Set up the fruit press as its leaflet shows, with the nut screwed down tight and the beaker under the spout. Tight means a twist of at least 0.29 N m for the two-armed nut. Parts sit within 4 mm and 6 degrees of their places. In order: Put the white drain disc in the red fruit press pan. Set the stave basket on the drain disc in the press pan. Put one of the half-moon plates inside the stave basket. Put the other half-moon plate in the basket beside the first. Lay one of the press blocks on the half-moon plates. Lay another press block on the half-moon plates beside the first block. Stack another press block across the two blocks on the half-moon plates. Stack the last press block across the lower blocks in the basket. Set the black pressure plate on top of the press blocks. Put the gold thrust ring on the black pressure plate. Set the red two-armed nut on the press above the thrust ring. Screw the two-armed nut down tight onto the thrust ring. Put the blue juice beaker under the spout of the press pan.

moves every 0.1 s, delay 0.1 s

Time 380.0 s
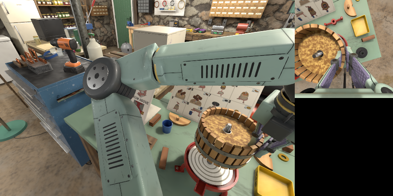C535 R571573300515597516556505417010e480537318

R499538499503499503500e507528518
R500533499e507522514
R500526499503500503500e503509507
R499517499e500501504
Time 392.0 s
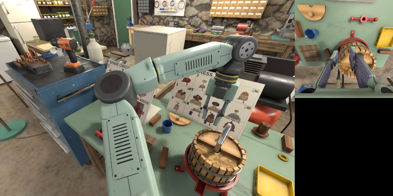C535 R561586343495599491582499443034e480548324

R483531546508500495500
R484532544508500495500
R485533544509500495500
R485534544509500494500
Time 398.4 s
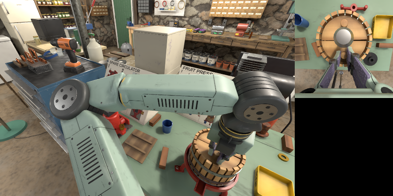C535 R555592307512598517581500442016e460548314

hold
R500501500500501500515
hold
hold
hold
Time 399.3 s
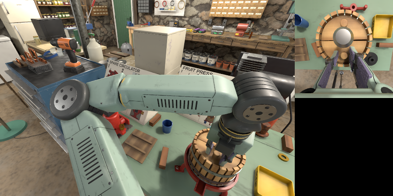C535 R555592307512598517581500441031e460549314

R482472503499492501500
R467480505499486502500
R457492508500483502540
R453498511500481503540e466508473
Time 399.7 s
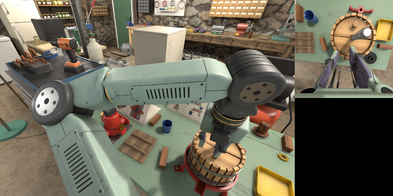C535 R545583309508598517589501453031e455546309

R457502515500481503540
R460505522500481503540
R464507529501481503540
R468508535502481503540
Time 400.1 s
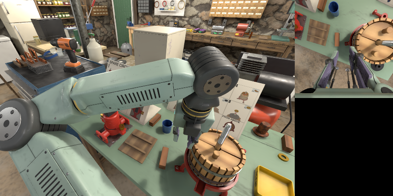C535 R527584316501598519598503479032e442550298

R473508539502481502540
R477509542503481502540
R480509543503481502540
R483509544504482503540
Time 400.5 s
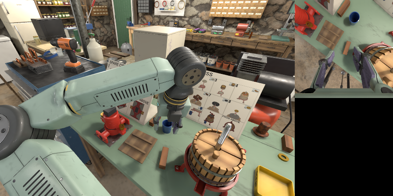C535 R517588333493598520600506506060e438550293

R485510544504482502540e507498509
R487513545505482502535e509500512
R490516545505481502500e511500515
R494518543506482502500
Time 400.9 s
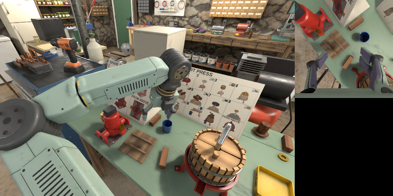C535 R510593351484596521594508532095e441550296

R498520542506482502500
R501524541506483502500
R506527540507483501500
R510529537508483501500
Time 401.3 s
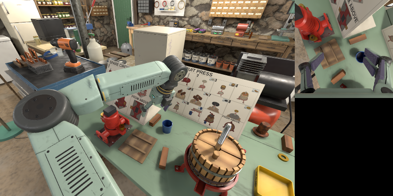C535 R509602368476594522582508556108e447550304

R512530534508483501500
R512529531507484501500
R511524527506487501500
R509519522505490500500
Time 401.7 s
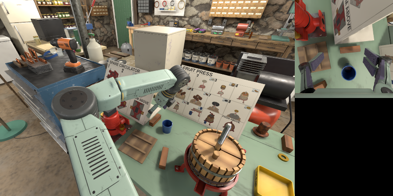C535 R513614381469592524566503575108e457554314

R507513515504493500500
hold
hold
R500500500
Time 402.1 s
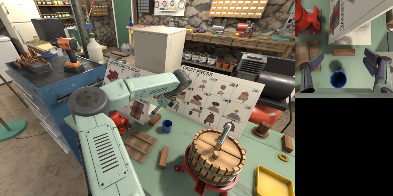C535 R515618386466591525560500580108e462557319

hold
R499508501
R498522502501501500500
R497530503
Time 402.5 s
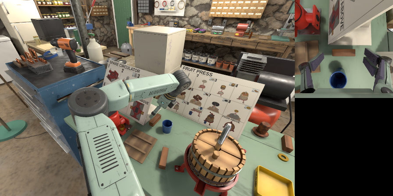C535 R515620387466591525560500580108e462557319

R497528503
R498521502500500500494
R499515501
R499511500500500500460
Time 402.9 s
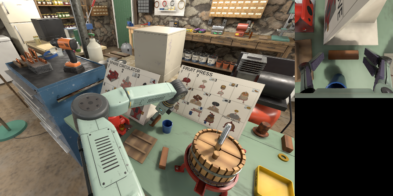C535 R514631388466590526560500580107e461563320

R499506500500500500460
R499502500500500500460
R500500500500500500460
R500500500500500500490
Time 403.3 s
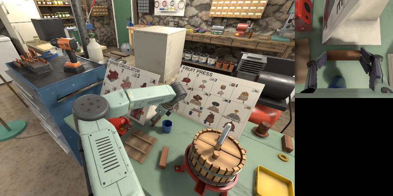C535 R513633388466590526560500580090e461564320

R500500500500500500490
R500500500500500500490
hold
hold
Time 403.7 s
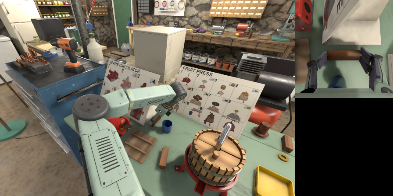C535 R513633388466590526560500580089e461564320

hold
R501484500500502500500
R501466501500503500500
R503453501500504499500
R504450501499505500500
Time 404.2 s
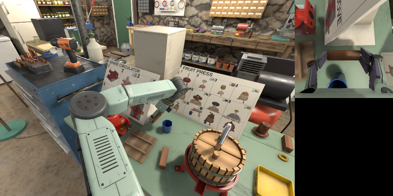C535 R514624388467590527563499578089e461561319

R505449501499506500500e502480494
R505447501499507500500
R503447500499507500500
R503447500500507500500
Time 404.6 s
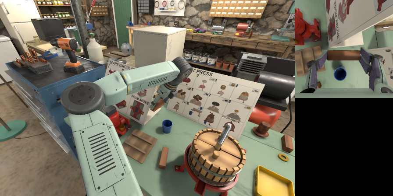C535 R516602388471591529570500572089e462552316

R501448500500506500500
R500449501500506500500
R498449500500506500500
R496450499500507500500
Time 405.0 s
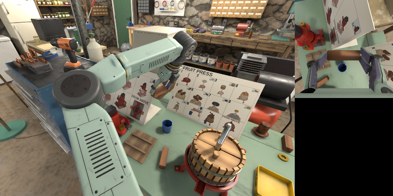C535 R516580388474591531576500565089e463543313

R495456499500506500500
R496463500500505500500
R496470500500503500500
R497477500500503500500
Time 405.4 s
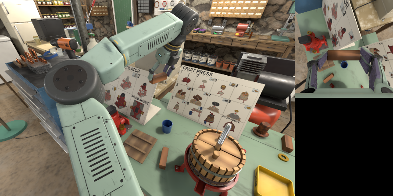C535 R514563388477591533581500558089e465536310

R498487500
hold
R500500500
hold
hold
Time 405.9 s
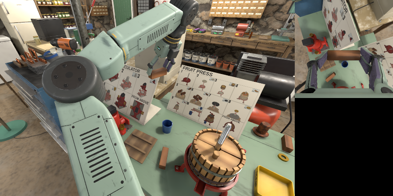C535 R514558388478591534583499556089e466533309

B499499501
B498495502
B497491505
B497487507
B496484509
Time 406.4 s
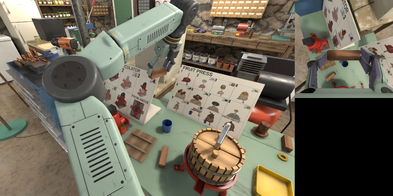C535 R514558388478591534582499557089e466533309

B496481510
B495477512
B494473514
B493471516
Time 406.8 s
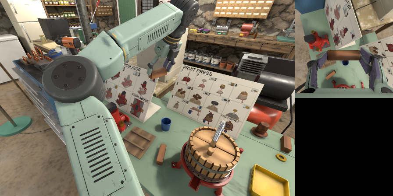C535 R514558388478591534582499557089e466533308

B492469517
B491465519
B491462520
B491460521
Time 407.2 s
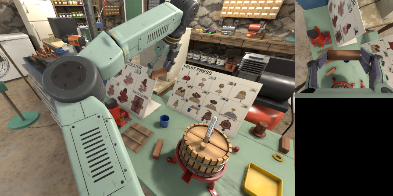C535 R514558388478591534582499557089e466533308

B490458522
B490457523
B490455524
B490454525
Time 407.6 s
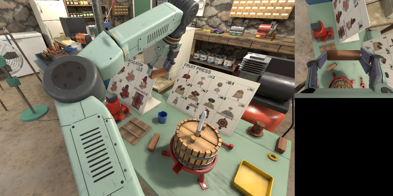C535 R514558388478591534582499557089e466533309

B489454525
B489454525
B489453525
B489453526
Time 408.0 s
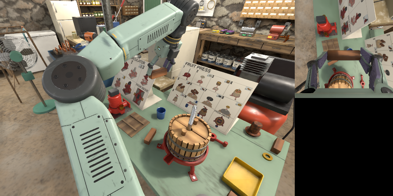C535 R514558388478591534583499556089e467533307

B489453525
B490455524
B490455524
B490456524
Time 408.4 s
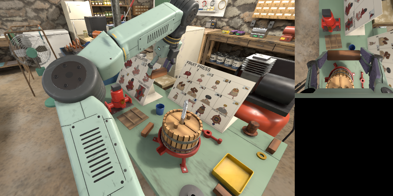C535 R514558388478591534582499557089e466533309

B490457523
B490460521
B491463520
B492465519
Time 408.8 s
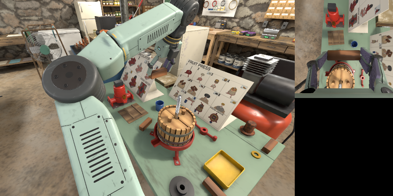C535 R514558388478591534583499557089e466533309

B492467518
B493469517
B493472515
B494476513
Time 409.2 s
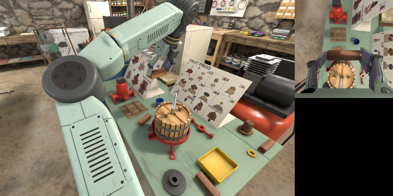C535 R514558388477591534582499557089e467533308

B495479511
B496483509
B497486507
B497490506
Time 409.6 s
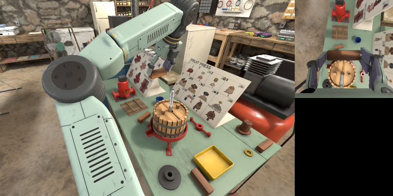C535 R514558388477591534582499557089e466533309

B498493504
hold
B500496502
B500491506
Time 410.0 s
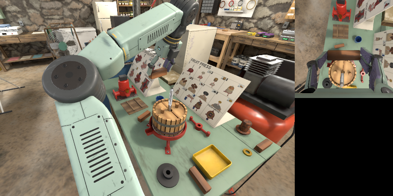C535 R514558388477591534582499557089e466533309

B501483511
B501475515
B501469519
B502465522
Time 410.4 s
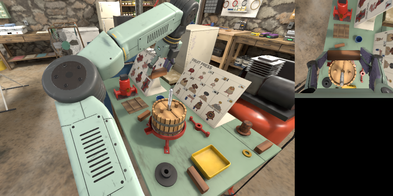C535 R514558388478591534582499557089e466533309

B502461524
B502460525
B502459525
B502460526
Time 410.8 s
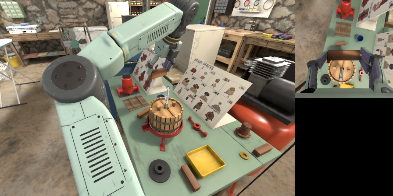C535 R514558388478591534583499556089e466533309

B502462524
B502467521
B502471518
B501477514
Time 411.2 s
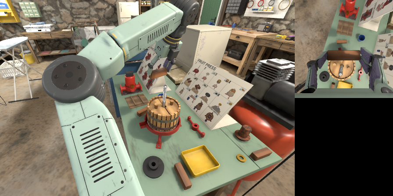C535 R514558388477591534582499557089e466533309

B500484510
B500492505
hold
hold
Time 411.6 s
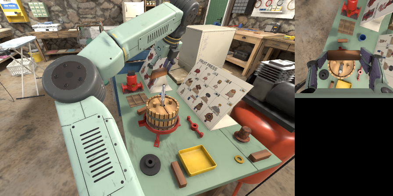C535 R514558388477591534582500557089e466533309

hold
hold
hold
R501499497
R507496484500503500500
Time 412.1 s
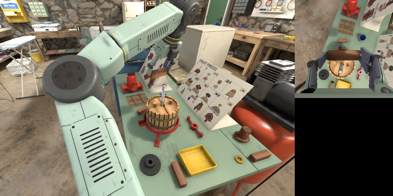C535 R514558388477591534582499557089e466533309

R514493468500507500500
R520494455500509500500
R520501452500510500500
R516520461500511500500
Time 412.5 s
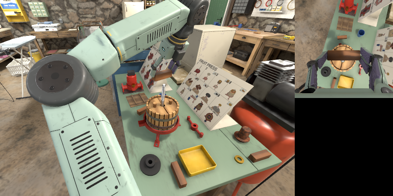C535 R519556377480591536587499550089e462531304

R510539472499511500500
R503548485499510500500
R500546493500508500500
R498537497500507500500
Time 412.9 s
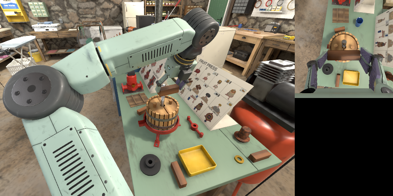C535 R523569364485591540593499536089e454536301

R499529498500505500500
R499515500500503500500
R500505500
hold
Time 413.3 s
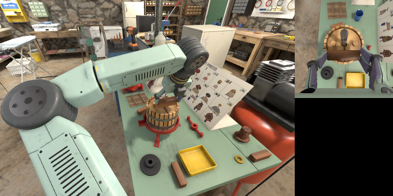C535 R523581363488590541596500529089e449543301

hold
R499508504e500507504
R498515507
R498517506
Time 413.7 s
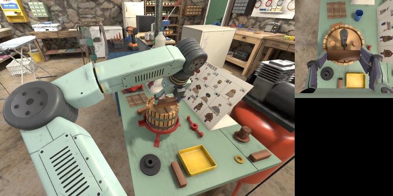C535 R522583365488590541596500529089e449543302

R499513502
R500512500
R500511500
R500507500
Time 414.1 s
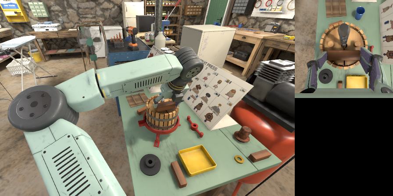C535 R522589366488590541596500529089e448547303

R500502500
hold
hold
R500501500500500500514
hold
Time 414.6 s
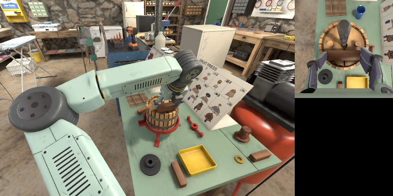C535 R522590366488590541596500529089e448547303

hold
hold
hold
hold
